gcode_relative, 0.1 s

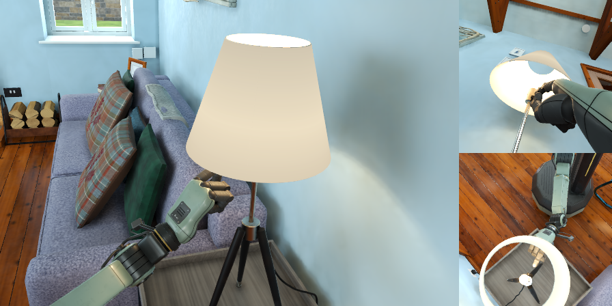R 206 835 1011, 39 91 -14, 21 6 98, 0, tips 41 93 113, 37 132 145, 7 48 77, -13 45 71. Camera 526 137 1462, -38 82 -42, 89 44 5

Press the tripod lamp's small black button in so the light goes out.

G91 G1 X3.4 Y4.8 Z2.6
